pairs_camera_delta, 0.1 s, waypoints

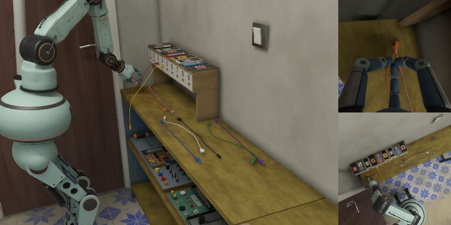R -167 -176 2168, 61 42 67, 78 -20 -59, 3, tips 0 -13 142, 7 3 141, -7 3 141. Base. Camera 1460, -5 -93 -37

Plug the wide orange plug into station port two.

position x=+2 y=+1 z=-1 rotation rx=+0.7 ry=-0.4 rz=-0.8 grip=+10 thumb thumb_x=+0 thumb_y=-4 thumb_z=+3 index index_x=+4 index_y=+3 index_z=+2 middle middle_x=-4 middle_y=+3 middle_z=+3 | base forward=+0 left=+0 turn_left=+0.0
